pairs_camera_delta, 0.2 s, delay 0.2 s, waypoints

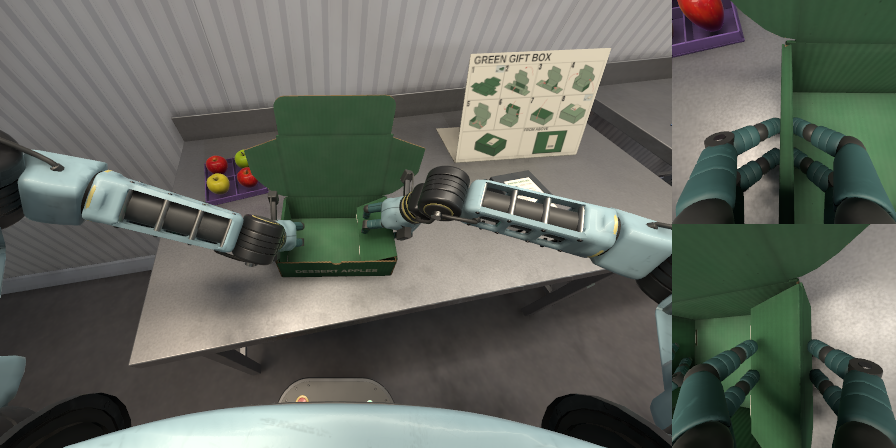R 105 3 608, -30 23 93, 95 17 26, 51, tips 19 -35 131, 19 32 131, -19 36 131, -19 -36 131. L -127 25 629, -1 0 100, 100 -2 1, 3, tips 19 11 126, 19 -8 125, -19 -8 125, -19 11 126. Base. Head 0 54. Camera 562, 0 -59 -81

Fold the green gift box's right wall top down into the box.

R: position x=+4 y=+5 z=+6 rotation rx=+2.2 ry=+5.9 rz=-3.8 grip=-15 thumb thumb_x=+0 thumb_y=+7 thumb_z=-1 index index_x=+0 index_y=-8 index_z=-1 middle middle_x=+0 middle_y=-9 middle_z=-1 ring ring_x=+0 ring_y=+9 ring_z=-1 | L: position x=-1 y=+4 z=+4 rotation rx=-1.1 ry=+0.0 rz=+0.0 grip=-3 thumb thumb_x=+0 thumb_y=-11 thumb_z=-6 index index_x=+0 index_y=+18 index_z=-10 middle middle_x=+0 middle_y=+18 middle_z=-9 ring ring_x=+0 ring_y=-23 ring_z=-13 | base forward=+0 left=+0 turn_left=-0.1 | head pan=+0.8 tilt=-0.1
